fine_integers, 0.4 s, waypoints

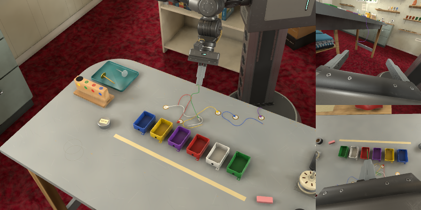R 526 -464 1100, 59 -27 -76, -35 -93 6, 0. L 474 138 744, -14 -98 -13, -99 14 -3, 110. Camera 1514 -609 2062, -68 -2 -73, 7 99 -8
52567,-46404,109952,27552,-4731,9886,0,47359,13777,74449,11756,-13903,10712,11000

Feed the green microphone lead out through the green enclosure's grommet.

53209,-45533,112147,27562,-4858,10289,32,47360,13772,74449,11754,-13904,10712,11000
